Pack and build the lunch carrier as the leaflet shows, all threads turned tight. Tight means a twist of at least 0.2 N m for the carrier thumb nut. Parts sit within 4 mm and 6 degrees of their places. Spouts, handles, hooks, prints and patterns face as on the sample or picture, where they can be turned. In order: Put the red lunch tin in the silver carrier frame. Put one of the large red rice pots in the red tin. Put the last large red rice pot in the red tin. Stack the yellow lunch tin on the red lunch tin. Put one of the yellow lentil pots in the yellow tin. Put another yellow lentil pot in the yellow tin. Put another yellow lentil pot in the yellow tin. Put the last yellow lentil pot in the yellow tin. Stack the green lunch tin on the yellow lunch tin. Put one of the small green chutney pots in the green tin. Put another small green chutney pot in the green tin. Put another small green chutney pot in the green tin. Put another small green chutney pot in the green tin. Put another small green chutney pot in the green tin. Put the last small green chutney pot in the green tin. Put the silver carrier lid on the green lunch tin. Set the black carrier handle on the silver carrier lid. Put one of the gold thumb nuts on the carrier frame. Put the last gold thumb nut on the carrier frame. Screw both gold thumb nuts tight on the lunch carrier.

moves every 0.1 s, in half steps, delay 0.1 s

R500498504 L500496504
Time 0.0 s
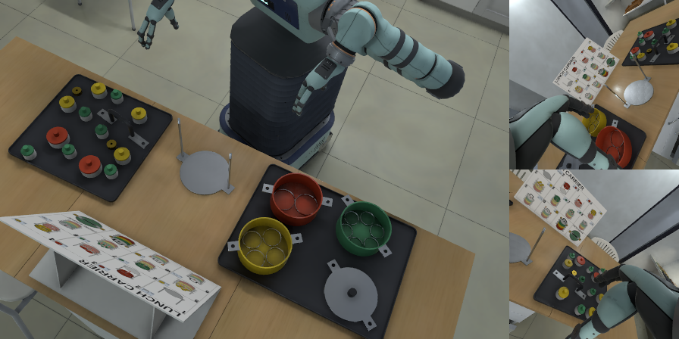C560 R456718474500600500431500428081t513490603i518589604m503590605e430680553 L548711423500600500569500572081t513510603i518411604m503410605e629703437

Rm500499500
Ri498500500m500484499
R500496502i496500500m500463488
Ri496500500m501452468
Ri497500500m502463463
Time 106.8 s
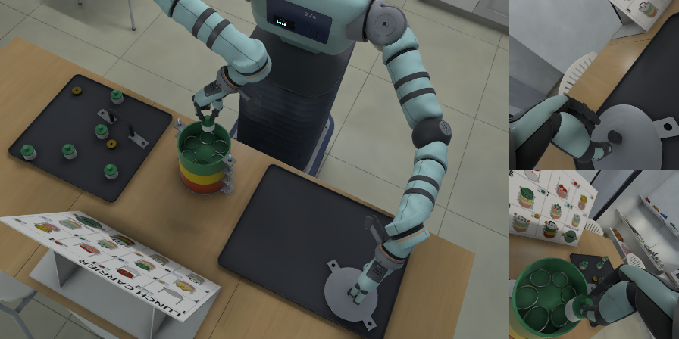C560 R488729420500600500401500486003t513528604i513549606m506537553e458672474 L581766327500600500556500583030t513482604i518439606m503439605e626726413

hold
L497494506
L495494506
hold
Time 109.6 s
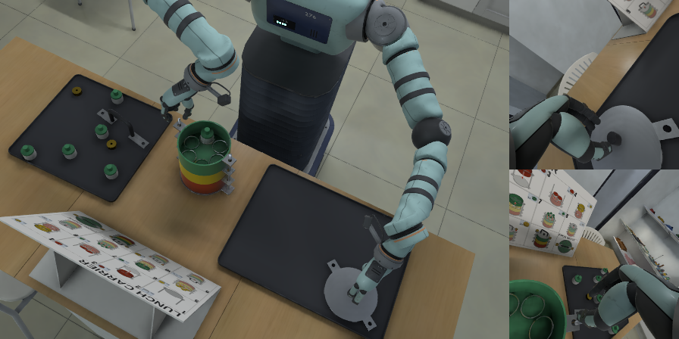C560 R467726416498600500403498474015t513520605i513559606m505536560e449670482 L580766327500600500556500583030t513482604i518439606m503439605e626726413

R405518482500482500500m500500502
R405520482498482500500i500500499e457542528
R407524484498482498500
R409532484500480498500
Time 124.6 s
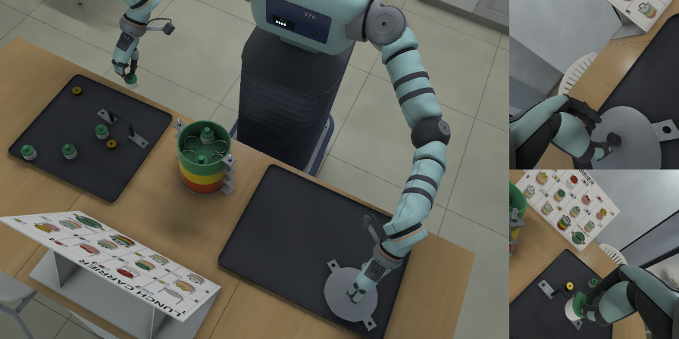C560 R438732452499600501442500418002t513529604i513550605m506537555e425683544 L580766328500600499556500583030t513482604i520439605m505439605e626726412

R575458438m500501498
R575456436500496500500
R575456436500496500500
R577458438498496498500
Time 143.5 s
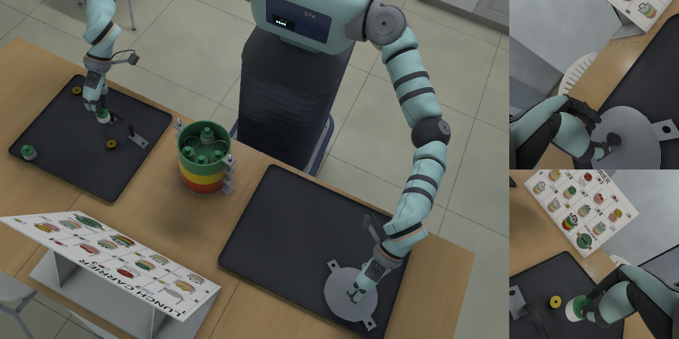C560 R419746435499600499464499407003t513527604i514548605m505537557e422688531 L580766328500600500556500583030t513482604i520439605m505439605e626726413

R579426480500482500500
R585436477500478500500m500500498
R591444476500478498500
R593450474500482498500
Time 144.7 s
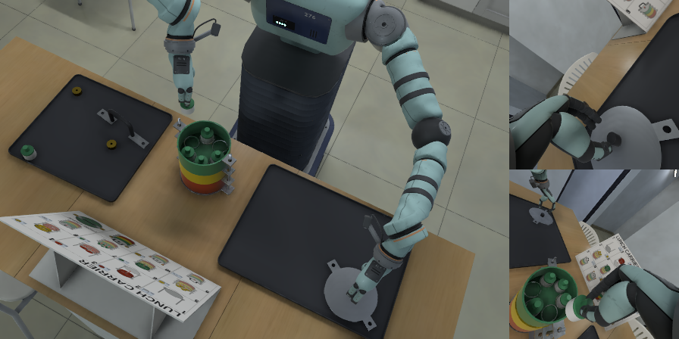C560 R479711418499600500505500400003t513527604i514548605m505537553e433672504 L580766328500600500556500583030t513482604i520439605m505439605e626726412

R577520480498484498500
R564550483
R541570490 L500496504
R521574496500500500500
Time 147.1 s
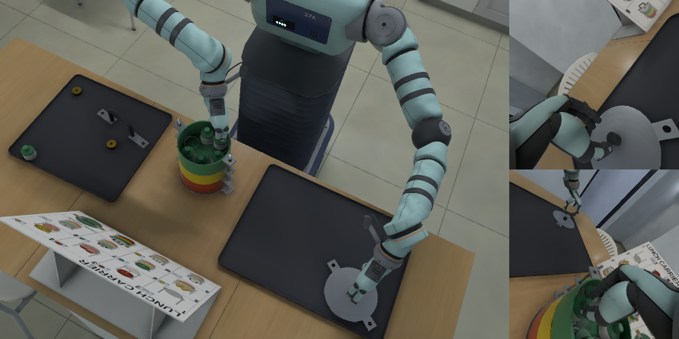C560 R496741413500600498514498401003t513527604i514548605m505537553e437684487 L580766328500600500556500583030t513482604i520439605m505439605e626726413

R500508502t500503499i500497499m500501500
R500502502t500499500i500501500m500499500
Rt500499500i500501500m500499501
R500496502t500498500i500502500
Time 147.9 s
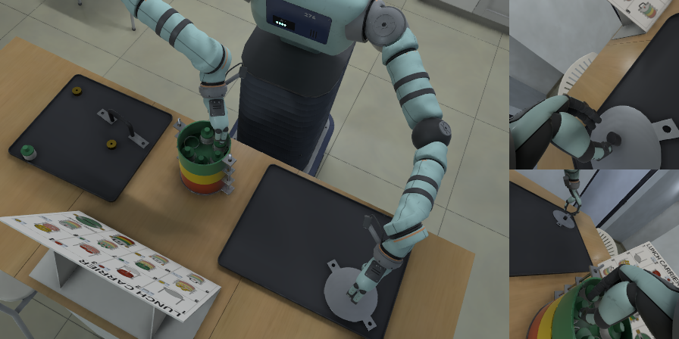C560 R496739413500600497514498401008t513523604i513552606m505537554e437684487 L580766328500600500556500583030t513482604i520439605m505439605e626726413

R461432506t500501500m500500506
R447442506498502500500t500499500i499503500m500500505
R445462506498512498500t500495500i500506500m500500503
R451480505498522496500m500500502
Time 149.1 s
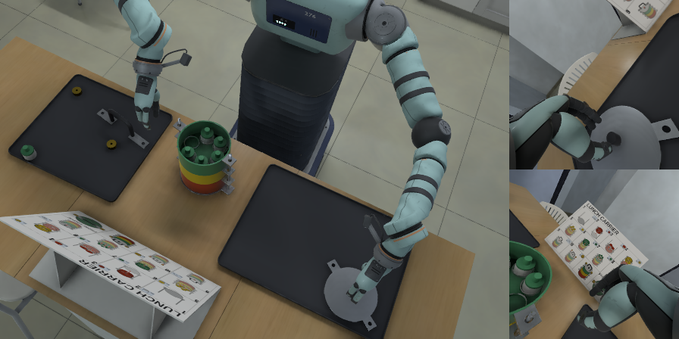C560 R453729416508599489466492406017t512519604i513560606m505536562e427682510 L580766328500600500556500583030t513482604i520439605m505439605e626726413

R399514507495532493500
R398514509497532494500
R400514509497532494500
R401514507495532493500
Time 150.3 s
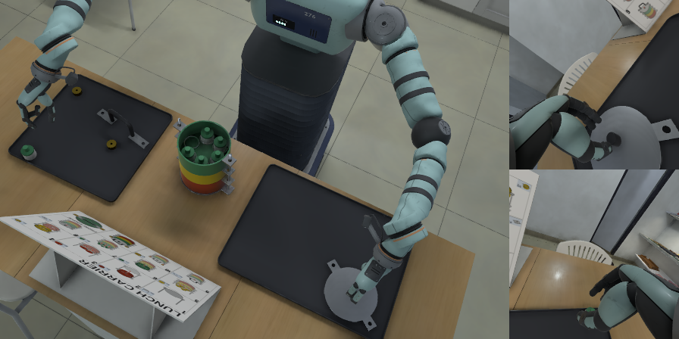C560 R385741419512595472411497454017t512519604i513560606m505536562e423692515 L580766328500600500556500583030t513482604i520439605m505439605e626726413

R451514503496528496500
R459518504496526496500
R459534504
R455552503500504500500
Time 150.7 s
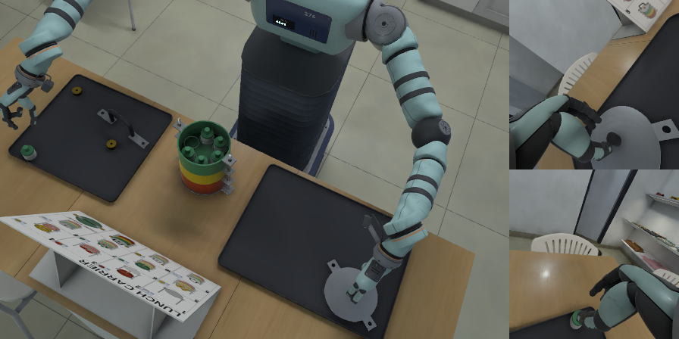C560 R374745419510594467404500473017t513519604i513560606m505536562e424695510 L580766328500600500556500583030t513482604i520439605m505439605e626726413

R461562504
R477566504
R492550503
R498530502
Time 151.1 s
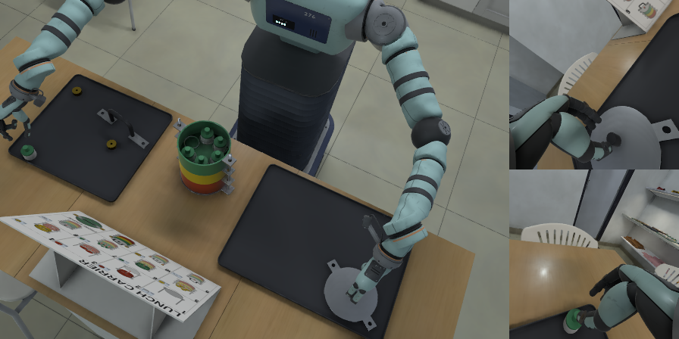C560 R366760420510594467404501473017t512519604i513560606m505536562e425704504 L580766328500600500556500583030t513482604i520439605m505439605e626726413

hold
R504500502
hold
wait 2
R504496502
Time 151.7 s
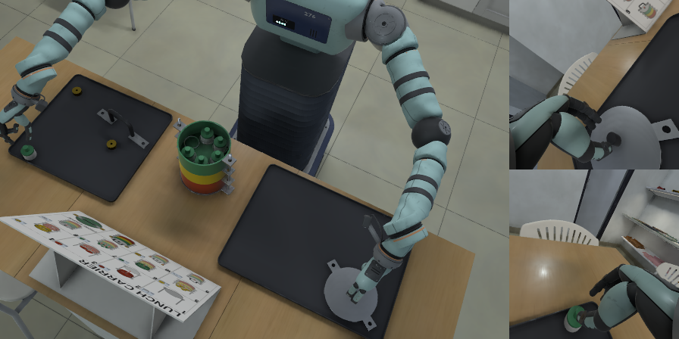C560 R366762420509594467404500473017t513519604i513560606m505536562e425707502 L580766328500600500556500583030t513482604i520439605m505439605e626726413

R508496503
hold
R504494502
hold
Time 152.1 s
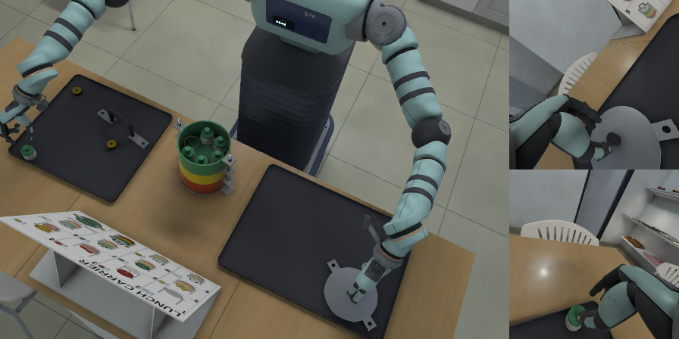C560 R367762420509594467404500473017t512519604i513560606m505536562e425707503 L580766328500600500556500583030t513482604i520439605m505439605e626726413

hold
R502504502
R502512502t500503500i500496500
R502524500
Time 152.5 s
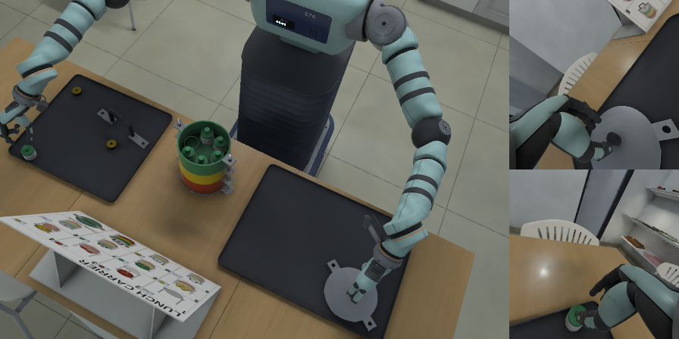C560 R366763420509594467404500473017t512519604i513560606m505536562e425707503 L580766328500600500556500583030t513482604i520439605m505439605e626726413

R502530500t501507499i501492499m500501499
R504526502t500504500i500495500m500501501
R504516502t500504500i500494500
Ri500496500m500500501
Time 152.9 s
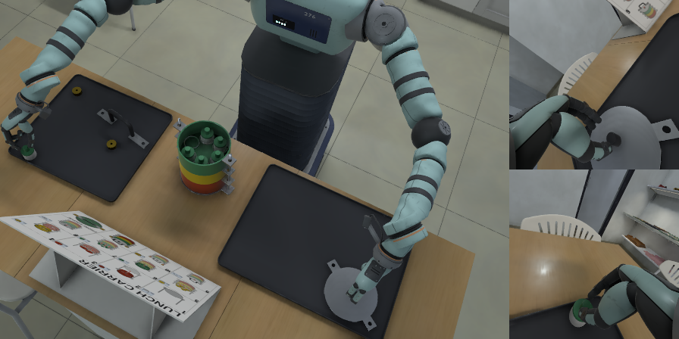C560 R366770419510594467404500473008t513524604i513553605m505537562e426711501 L580766328500600500556500583030t513482604i520439605m505439605e626726413

Rt500503500i501494500
Rt500504500i501494500
R502498504t500501500i500499500
Rt500504499i500495498
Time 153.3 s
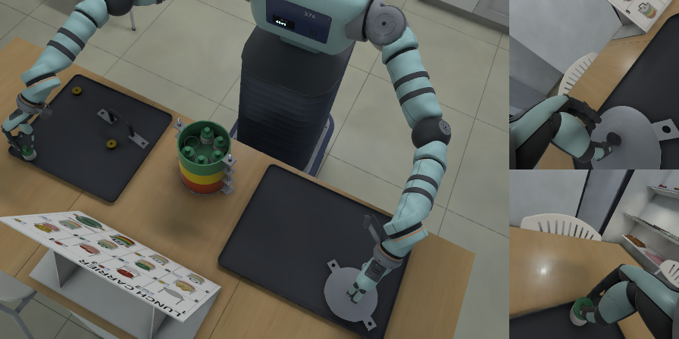C560 R366770419509594467404500473005t513526605i514549606m505537562e426711501 L580766328500600500556500583030t513482604i520439605m505439605e626726413

R504496502t501509497i501491496m500500497
R504484502t501512496i502488495
R506468503t501512496i502489496
R510444503t501513496i502489496m500500497
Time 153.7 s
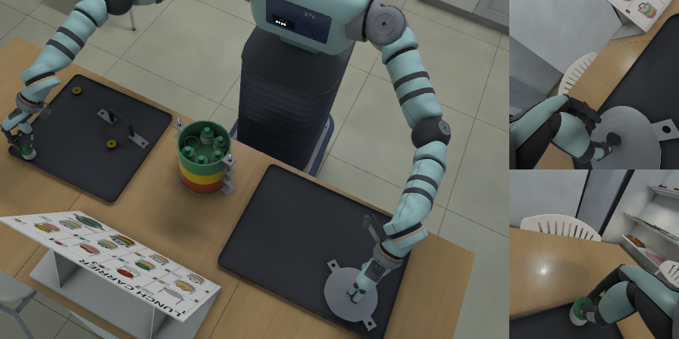C560 R366769419509594467404500473003t513527604i513548605m505537560e426711501 L580766328500600500556500583030t513482604i520439605m505439605e626726413

R518420504
R534408504m500500497
R548406501
R566414499500494500500
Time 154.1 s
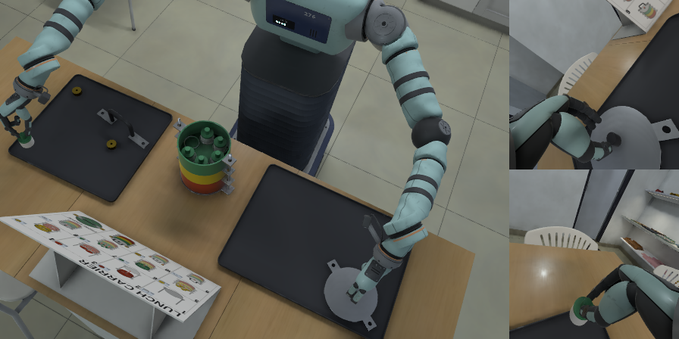C560 R371752419509594467404500473003t513527604i514548605m505537557e424701506 L580766328500600500556500583030t513482604i520439605m505439605e626726413

R581426499500488500500i502488496m500500498
R593442500500484500500
R601456499500482498500
R605466497500482498500m500500498
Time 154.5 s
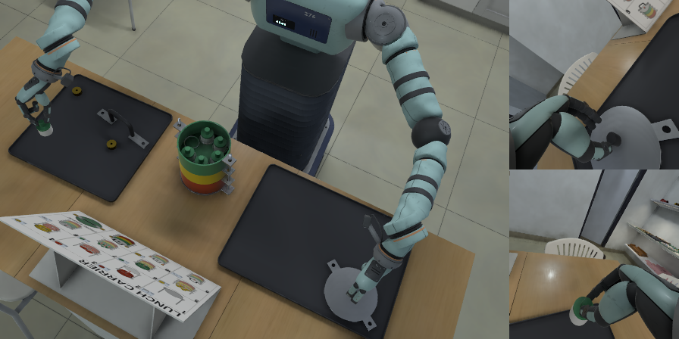C560 R389738419511594468406499465003t513527604i514548606m505537555e423691514 L580766328500600500556500583030t513482604i520439605m505439605e626726413

R607472497500482498500
R607472497500484498500
R607472497500484498500
R607472497500484498500
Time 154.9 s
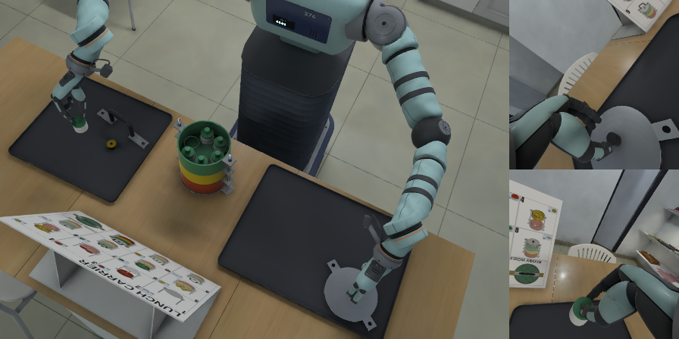C560 R412732418515594469411499454003t513527604i514548606m505537554e424687518 L580766328500600500556500583030t513482604i520439605m505439605e626726413

R607472497500486500500
R607474497502486500500e511480475
R607472495502484498500e513478469
R607472497500484498500
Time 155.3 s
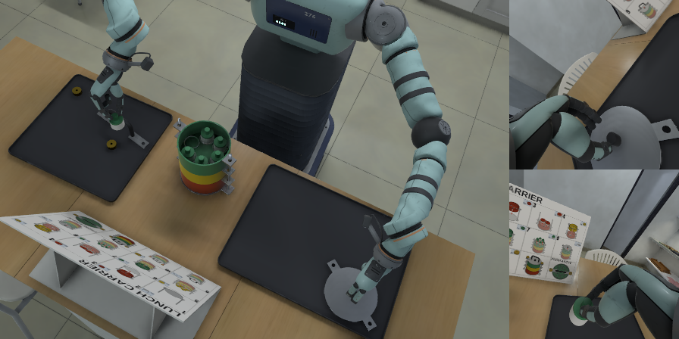C560 R436726417518594471417499444003t513527604i514548606m505537554e425683516 L580766328500600500556500583030t513482604i520439605m505439605e626726413

R607474499500484498500
R605472497500486498500
R603474497500486500500
R595484498500484500500
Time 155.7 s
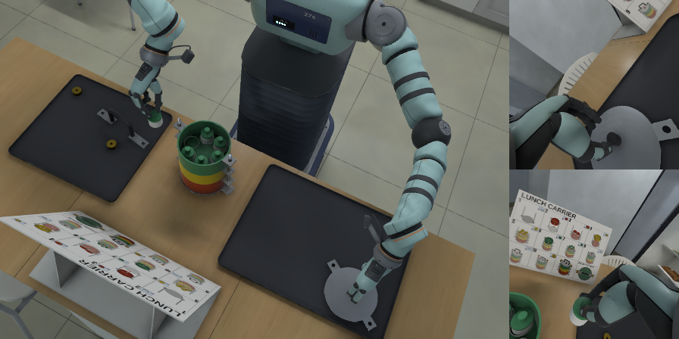C560 R459721416522594473423499436003t513527604i514548606m505537554e428679509 L580766328500600500556500583030t513482604i520439605m505439605e626726413

R583498499500484498500
R562522501500490498500
R542544502
R522544502
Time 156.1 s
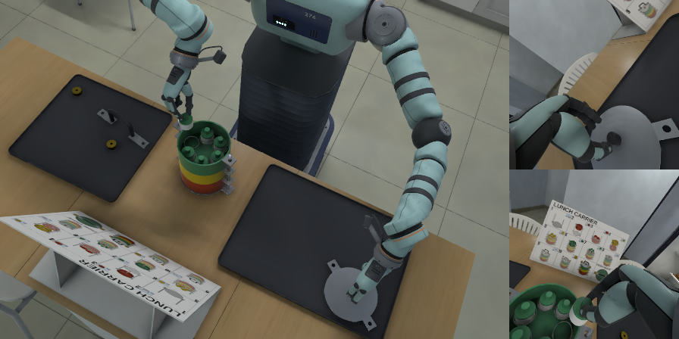C560 R476724416524594476429499429003t513527604i514548606m505537554e432677501 L580766328500600500556500583030t513482604i520439605m505439605e626726413

R506530501
R500514502
hold
hold
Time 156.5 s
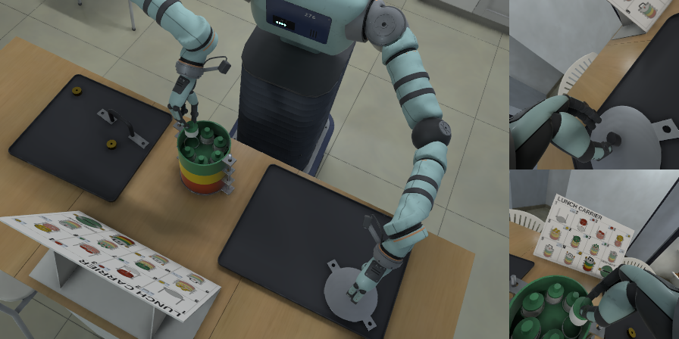C560 R477730416524594476429500429003t513527604i514548606m505537554e432680498 L580766328500600500556500583030t513482604i520439605m505439605e626726413

hold
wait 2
R496498504
hold
hold
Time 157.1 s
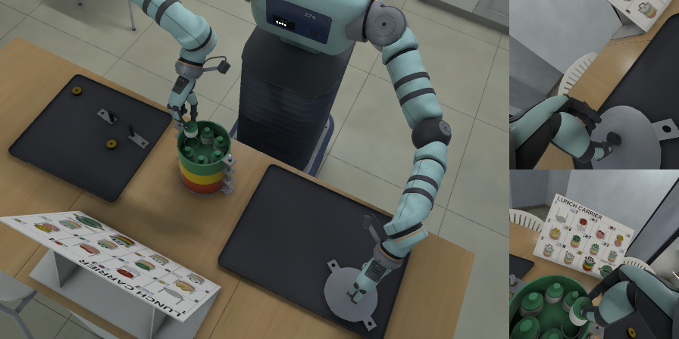C560 R477730416524594476430500429003t513527604i514548606m505537554e432680498 L580766328500600500556500583030t513482604i520439605m505439605e626726413

hold
R502506504498500502500
R502518504
R502532504498500502500t502512496m500501499
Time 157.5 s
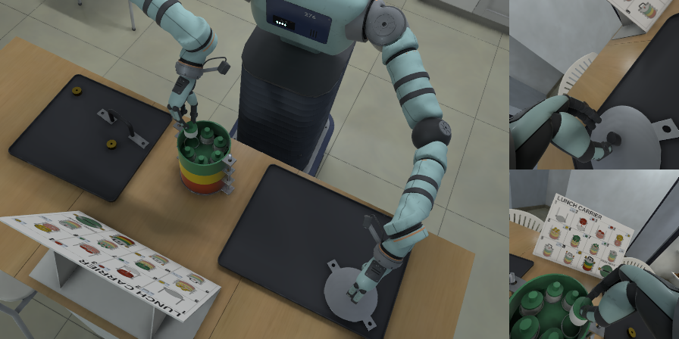C560 R477732416523594475430499429003t513527604i514548606m505537554e432681498 L580766328500600500556500583030t513482604i520439605m505439605e626726413

R500542504
R500538504
R500528502
R500518502
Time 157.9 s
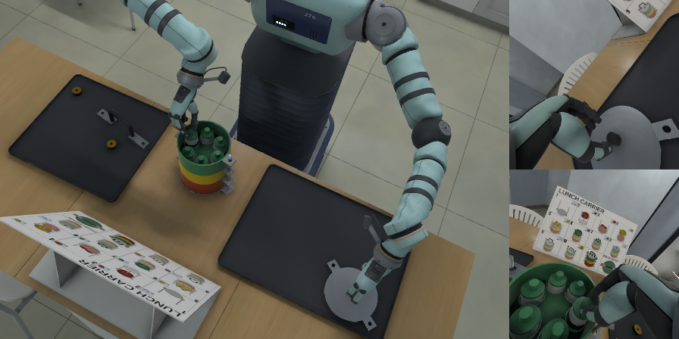C560 R477740416523594474429498429003t513527604i514548606m505538553e431684497 L580766328500600500556500583030t513482604i520439605m505439605e626726413

R500512502t501509498i501491497
R500506502t500503499i500497499
R500502502t500499500i500501500
Rt500499500
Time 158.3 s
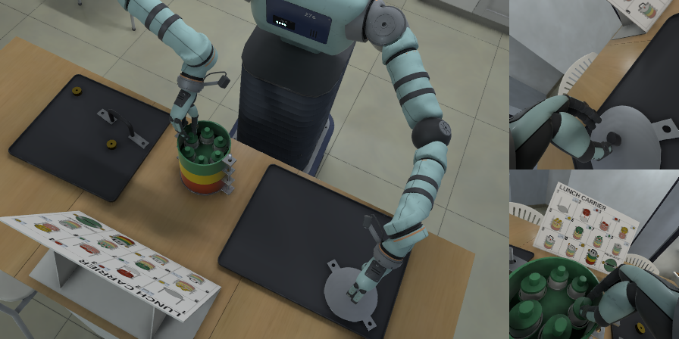C560 R477743416523594474430498429004t513526604i514549606m505538553e431686496 L580766328500600500556500583030t513482604i520439605m505439605e626726413

Rt500498500i500502500
Rt500498500i500502500
Rt500497500i500503500
Rt500498500i499504500m500500501
R500494504t500501500m500501503
R500484504t500501500m500500504 L500504502
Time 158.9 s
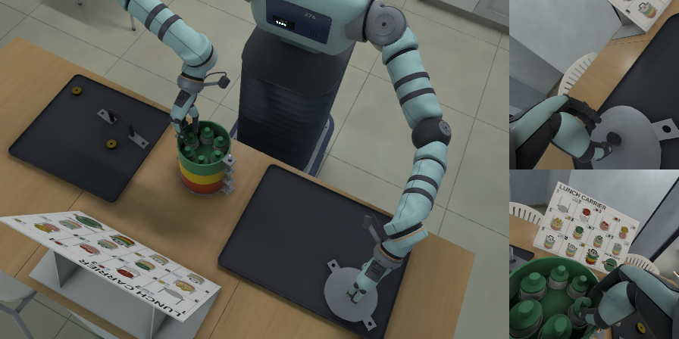C560 R477743416523594474430498429010t513523604i514553606m505538553e431687496 L580766328500600500556500583030t513482604i520439605m505439605e626726413

R498470504m500499507 L500514502
R485450510m500499504 L498526502
R470438519502498502500t500498500i500502499m500500503 L498534500502500500500t500497500i500502500m500502500
R448448531507496507500t500496500i500504499m500500502 L500530502t500495500i500505500m500505500
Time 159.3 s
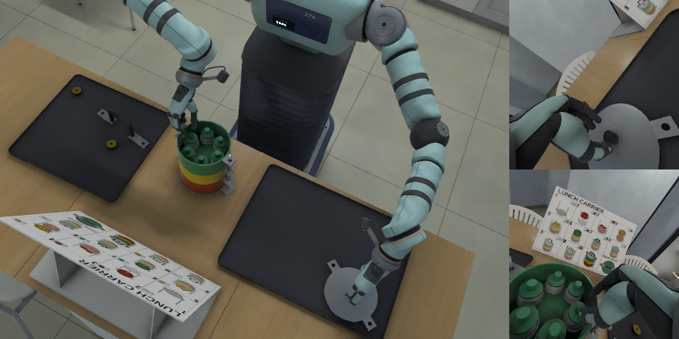C560 R476737417523594474429498429010t513524604i513555606m506537559e431684499 L580770327500600500556500583030t513482604i520439605m505439605e625728413

R431466539511494511500i500504500 L500518504t500495500
R416482547513494513500 L500506504t500495500i500505500m500505500
R408494552515494514500m500500501e487492569 L500500504t500496500i500505500m500505500
R406500552514494516500m500500501 Lt500496500i500505500m500505500
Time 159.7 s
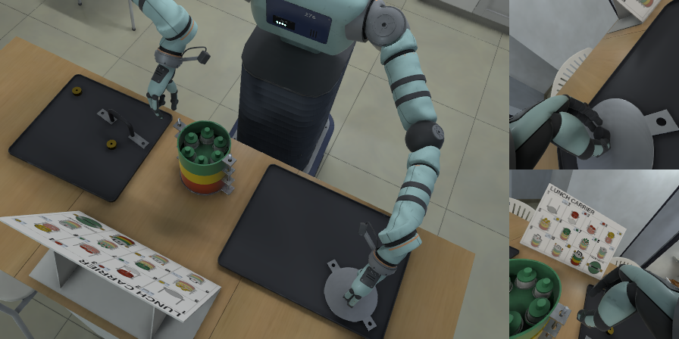C560 R461729425517597482433498426015t513520604i513559605m506537561e427680513 L580775327500600501556499583020t513477604i520444605m505444605e623730413

R408502552514494516500 Lt500496500i500505500m500505500
R410516551518492518500 Lt500501500i500505500m500499500
R416530547520492518500m500499501 Lt500498499i500501499m500501499
R427554540513496513500 Lt500493498i499502499m500503499
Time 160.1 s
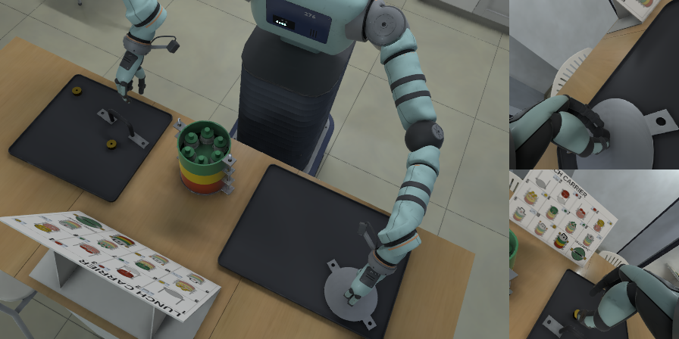C560 R440732436506600494437499422015t513520604i513559606m506537562e425680527 L580775327500600501556499583015t513476605i520449606m505448606e623730413

R442574534 Lt501490498m500504499
R461582524 Lt501493498m500503499
R478576514500500500500 Lt501493498
R493558505 Li499503499m500504498
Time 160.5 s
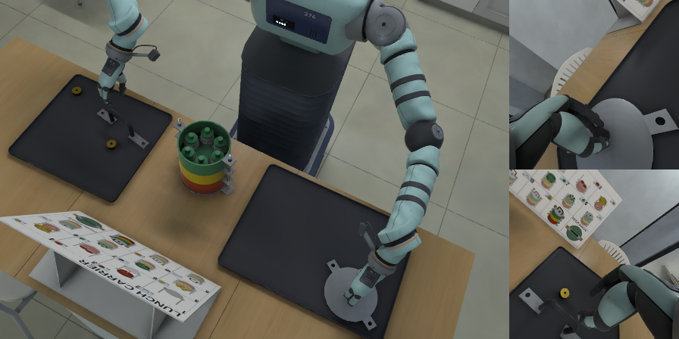C560 R427747444500600500439500421015t513520604i513559606m506536562e423685534 L580775327500600501556499583014t513474604i520449605m505448605e623730413

R500534502 L502494502
R500514502 L502484502
L502472502
R502496502 L500466504
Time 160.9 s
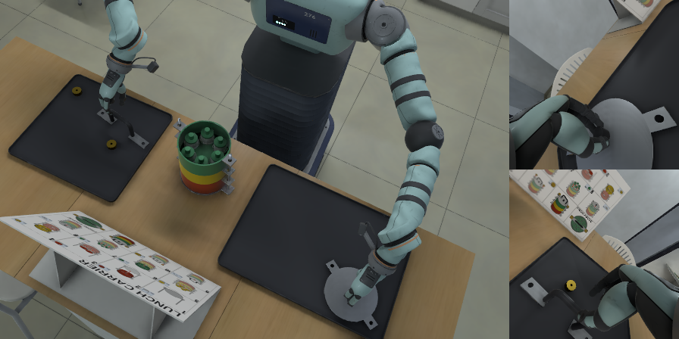C560 R425756444500600500439500421015t513520604i513559606m506536562e422688532 L580775327500600501556499583014t513474604i520449605m505448605e623730413

L500468504
L500478504t500492498
Li500504499
Lt500491498m500505499
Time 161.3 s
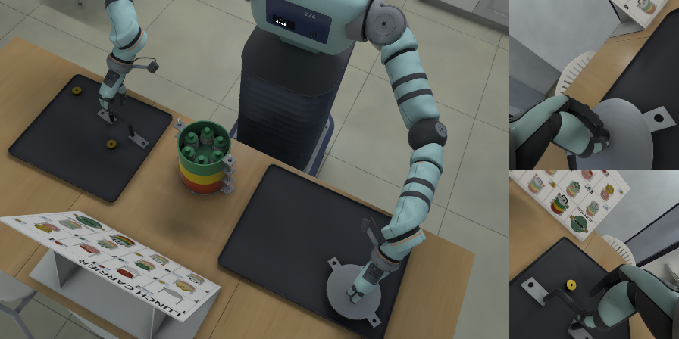C560 R425756444500600500439500421015t513520604i513559606m506536562e422688532 L580769327500600501556499583013t513474604i520449605m505448605e624728412

hold
Lm500505498
hold
R502496502 L502496502
